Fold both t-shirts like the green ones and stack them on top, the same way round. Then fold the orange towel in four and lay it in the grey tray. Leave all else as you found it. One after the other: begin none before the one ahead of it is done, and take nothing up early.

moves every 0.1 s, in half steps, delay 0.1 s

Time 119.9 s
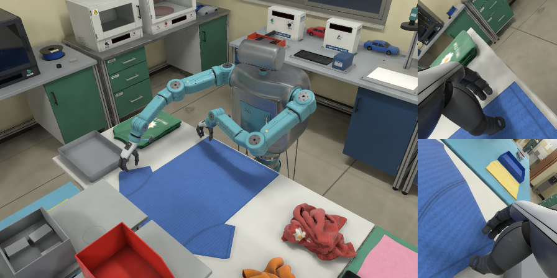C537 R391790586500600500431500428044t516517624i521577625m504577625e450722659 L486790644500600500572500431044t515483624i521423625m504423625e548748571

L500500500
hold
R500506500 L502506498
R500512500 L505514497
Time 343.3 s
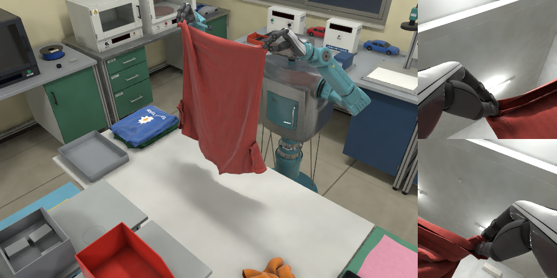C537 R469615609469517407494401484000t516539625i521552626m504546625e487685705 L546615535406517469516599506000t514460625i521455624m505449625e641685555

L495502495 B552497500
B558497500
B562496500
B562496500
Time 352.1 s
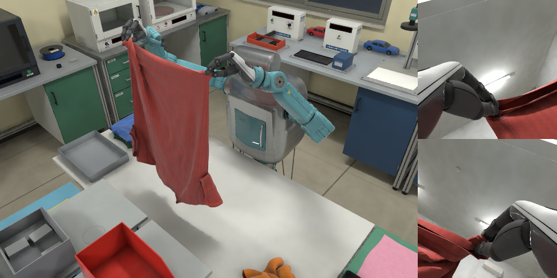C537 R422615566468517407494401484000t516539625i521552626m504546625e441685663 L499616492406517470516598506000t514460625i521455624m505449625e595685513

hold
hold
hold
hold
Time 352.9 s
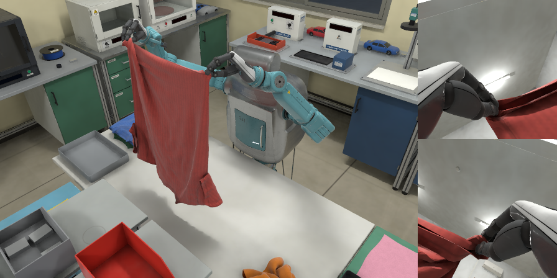C537 R422615566468517407494401484000t516539625i521552626m504546625e441685663 L499616492406517470516598506000t514460625i521455624m505449625e595685513

hold
hold
hold
hold
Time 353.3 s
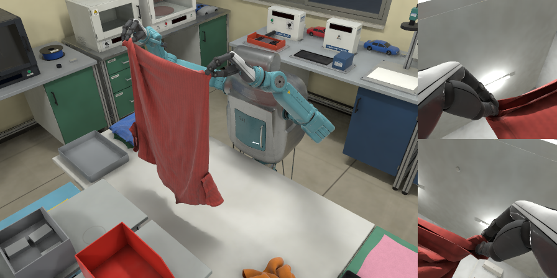C537 R422615566468517407494401484000t516539625i521552626m504546625e441685663 L499616492406517470516598506000t514460625i521455624m505449625e595685513

hold
hold
hold
hold
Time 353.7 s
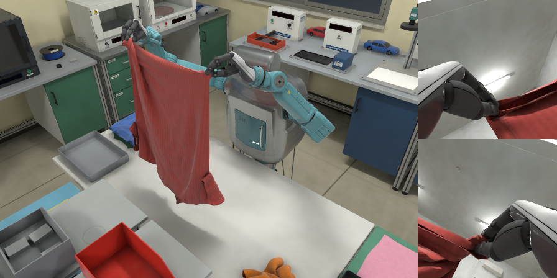C537 R422615566468517407494401484000t516539625i521552626m504546625e441685663 L499616492406517470516598506000t514460625i521455624m505449625e595685513

hold
hold
hold
hold
hold
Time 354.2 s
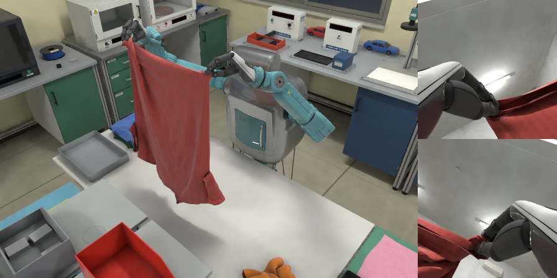C537 R422615566468517407494401484000t516539625i521552626m504546625e441685663 L499616492406517470516598506000t514460625i521455624m505449625e595685513

hold
hold
hold
hold
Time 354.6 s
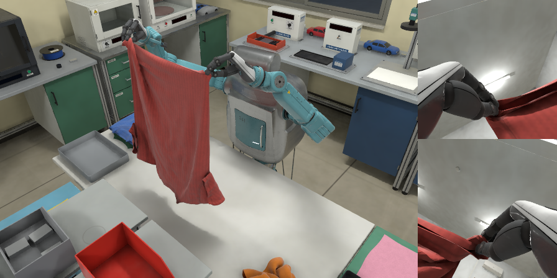C537 R422615566468517407494401484000t516539625i521552626m504546625e441685663 L499616492406517470516598506000t514460625i521455624m505449625e595685513

hold
hold
hold
hold
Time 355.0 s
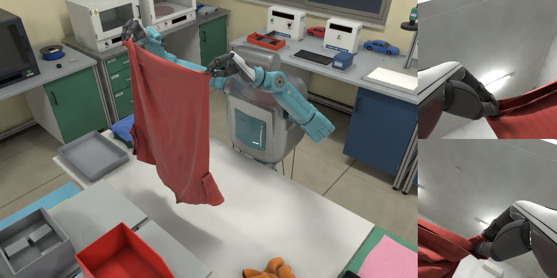C537 R422615566468517407494401484000t516539625i521552626m504546625e441685663 L499616492406517470516598506000t514460625i521455624m505449625e595685513

hold
hold
hold
hold
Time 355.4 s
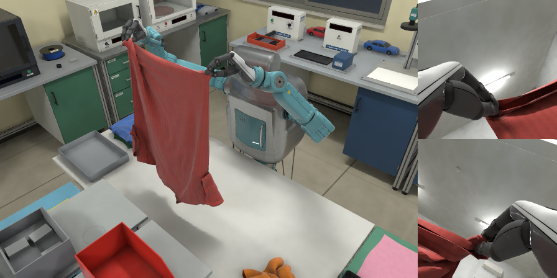C537 R422615566468517407494401484000t516539625i521552626m504546625e441685663 L499616492406517470516598506000t514460625i521455624m505449625e595685513

hold
hold
hold
hold
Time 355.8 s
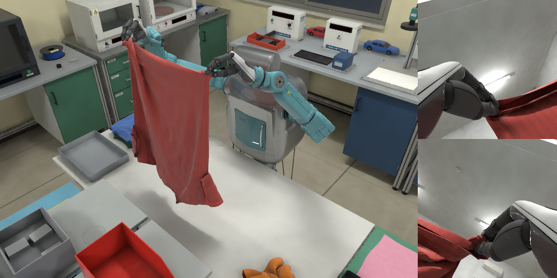C537 R422615566468517407494401484000t516539625i521552626m504546625e441685663 L499616492406517470516598506000t514460625i521455624m505449625e595685513

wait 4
R483502481498506502500 L480502483497488504500
R462506459493514503500 L459504465497478506500
R443512440493518503500 L440510446497476508500
R434512431493518503500 L433510435497478508500
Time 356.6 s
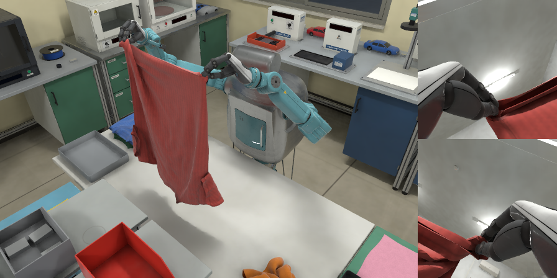C537 R418616563464515408495401486000t516539625i521552626m504546625e441686659 L495616488409515462514599506000t514460625i521455624m505449625e590686513

R433510426491518505500 L430510430497480508500
R433512426491520505500 L430512430497480508500
R436516431493520503500 L432516434495480507500
R441514438493518503500 L437516439495482507500
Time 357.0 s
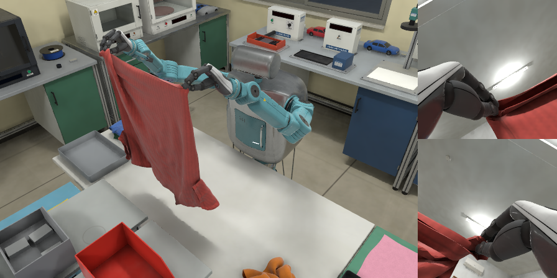C537 R403618547452509413496400492000t516539625i521552626m504546625e446687641 L480618473415510449508600505000t514460625i521455624m505449625e573687517

R453518450493518505500 L451518452495482507500
R464526462493520505500 L463524464495480507500
R476548470498514502500 L474546476500486502500
R489562482502506498500 L484564487503494496500
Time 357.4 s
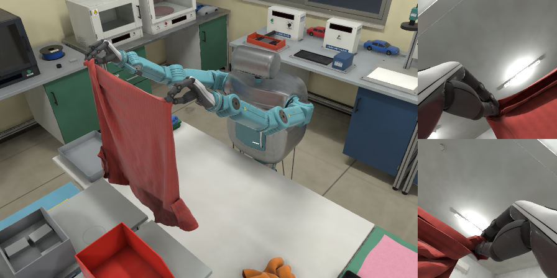C537 R393622537441504420498400497000t516539625i521552626m504546625e456685624 L470622462422503438502600502000t514460625i521455624m505449625e555686528

R496566501 L503566496
R506568513502502498500 L511570508502498498500
R517574523505500495500 L521574520505500495500e533596461
R531576533507500493500 L531576531508500491500e551590462
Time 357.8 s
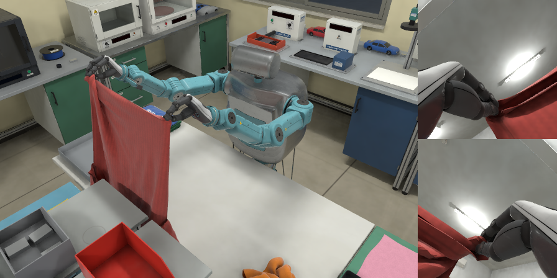C537 R392637535438506422496400495000t516539625i521552626m504546625e451703622 L469637461424506436504600504000t514460625i521455624m505449625e554703523

R542574541509496493500 L542576541508504491500
R549572550511492492500e469576568 L547574548508508489500
R552574553511490492500e472568576 L550574555508510487500
R554574553511490492500 L552574557508510489500
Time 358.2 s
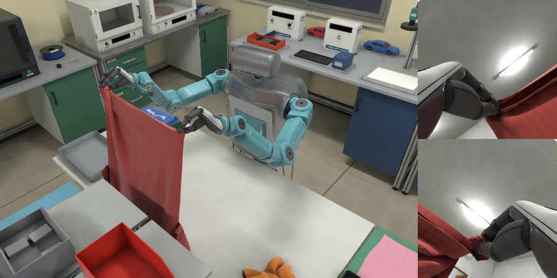C537 R400653544440514421491401489000t516539625i521552626m504546625e445723632 L477653469423514438511599509000t514460625i521455624m505449625e566722515

R556574554511490492500 L556572558508510489500
R558572556511488492500 L556572558508510487500
R558570558511488492500 L556572558508512487500
R556570558513488494500 L556572558508512489500
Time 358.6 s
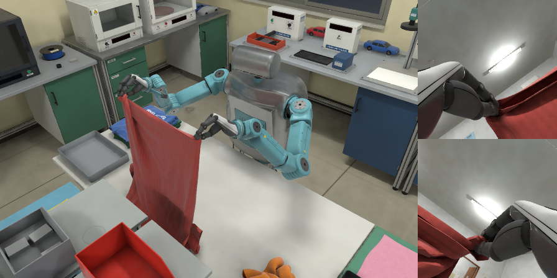C537 R411669556447524419487403480000t516539625i521552626m504546625e442736648 L489669482421524444519597514000t514460625i521455624m505449625e582734512

R556570556513490494500 L556570558508510487500
R556570556513490492500 L554570557508510487500e587520504
R556568556513490492500 L554568555506510487500
R554566553513488492500 L552566553506510487500
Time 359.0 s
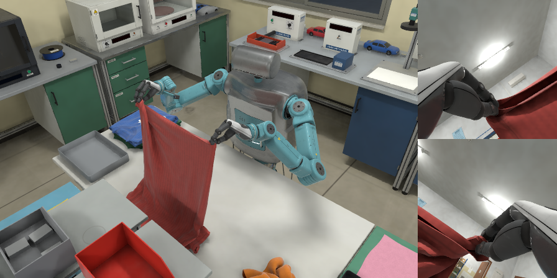C537 R424684569454533418484405471000t516539625i521552626m504546625e443745665 L501684494419533451528594517000t514460625i521455624m505449625e599742513

R547558546511488492500 L545558548508510487500
R538548539511490494500e508492574 L538546541508510487500
R523528522509492495500e502486551 L523528524506508491500
R509512508e501490520 L509512508
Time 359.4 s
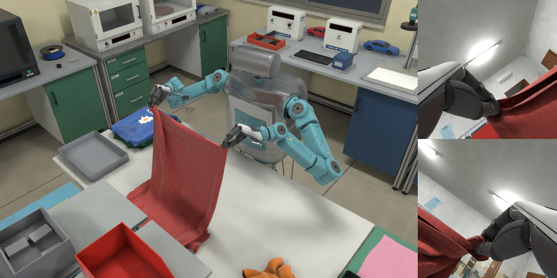C537 R434696579461541418483409463000t516539625i521552626m504546625e445747682 L511696505419542458537591519000t514460625i521455624m505449625e615743516

Re499496504
hold
hold
R500498500502500500500
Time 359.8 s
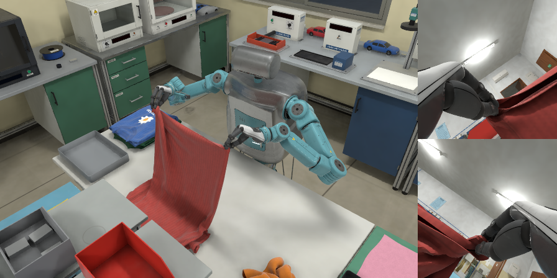C537 R435698580463543418482410461000t516539625i521552626m504546625e445746684 L512698506419544460539590519000t514460625i521455624m505449625e618743516

hold
hold
hold
hold
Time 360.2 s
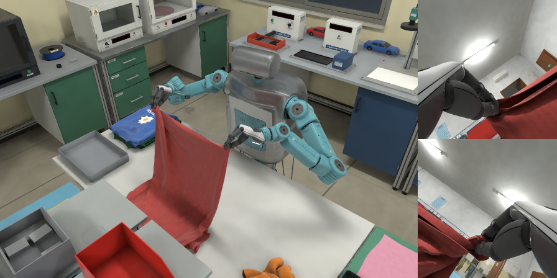C537 R435698580463544418482410460000t516539625i521552626m504546625e445746684 L512698506419544460539590519000t514460625i521455624m505449625e618743516

hold
hold
hold
hold
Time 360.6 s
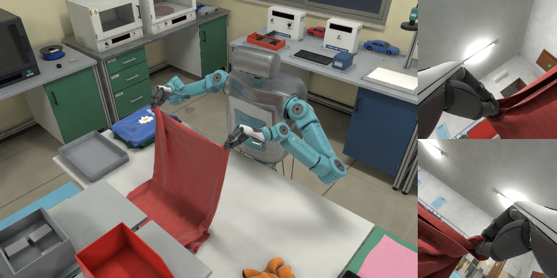C537 R435698580463544418482410460000t516539625i521552626m504546625e445746684 L512698506419544460539590519000t514460625i521455624m505449625e618743516

hold
hold
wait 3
R498500500 L498500500
R496500499 L498500498 B499500500
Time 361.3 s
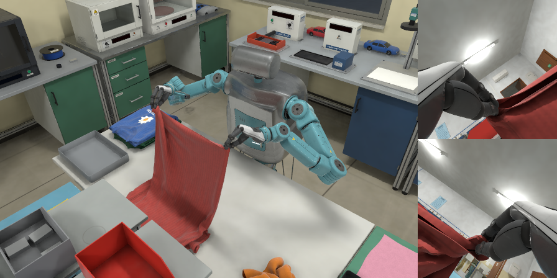C537 R435698580463544418482410460000t516539625i521552626m504546625e445746684 L512698506419544460539590519000t514460625i521455624m505449625e618743516

R496500497 L497500495 B498500500
R497500495 L497498495 B496500500
R495500493 L495498495 B495500500
R493500493 L493500493 B495500500
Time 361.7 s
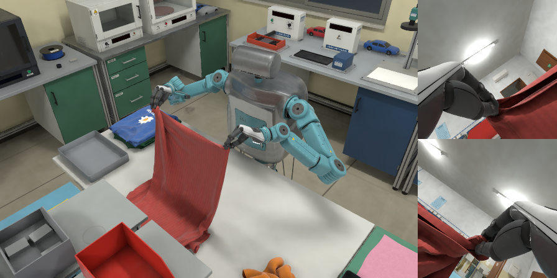C537 R435698580463544418482410460000t516539625i521552626m504546625e446746684 L512698506419544460539590519000t514460625i521455624m505449625e618743516

R491500492 L491500491 B495500500
R489500490 L490500488 B493500500
R489500490 L489500490 B492500500
R490498488 L489500490 B491500500
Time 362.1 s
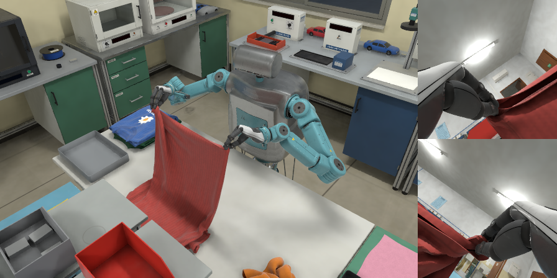C537 R435698580463544418482410460000t516539625i521552626m504546625e447746685 L512698506419544460539590519000t514460625i521455624m505449625e618743518

R486500486 L488500486 B491500500
R484500485 L486500484 B490499500
R486500486 L486500484 B490499500
R484500485 L484498485 B489500500
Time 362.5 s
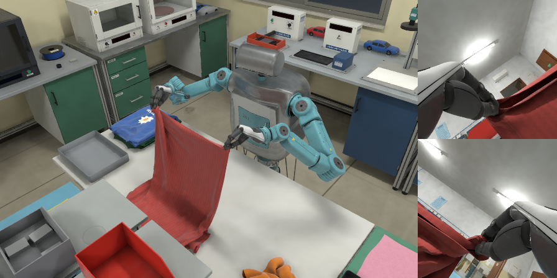C537 R435698580463544418482410460000t516539625i521552626m504546625e449746685 L512698506419544460539590519000t514460625i521455624m505449625e618743520

R483500481 L483500481 B488500500
R483498479 L483500479 B487500500
R481498481 L482498483 B486500500
R481500481 L481500481 B486500500
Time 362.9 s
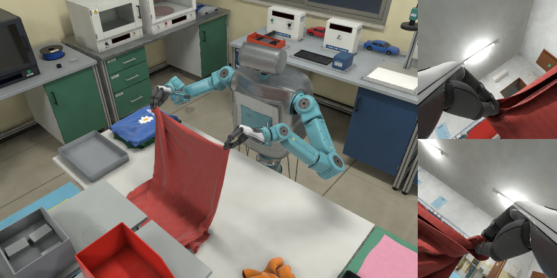C537 R435698580463544418482410460000t516539625i521552626m504546625e452745685 L512698506419544460539590519000t514460625i521455624m505449625e618743524

R481500479 L479500478 B486500500
R479500478 L479500478 B485500500
R477500478 L479500478 B485499500
R479500478 L479498476 B484499501
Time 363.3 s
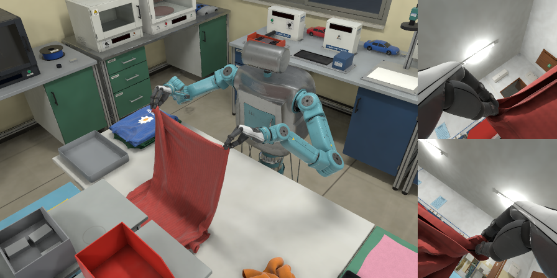C537 R435698580463544418482410460000t516539625i521552626m504546625e456745686 L512698506419544460539590519000t514460625i521455624m505449625e619743528

R477498478 L476500476 B484500501
R477500476 L477500476 B484500500
R478498474 L480500474 B484500500
R476500476 L476500476 B483500500
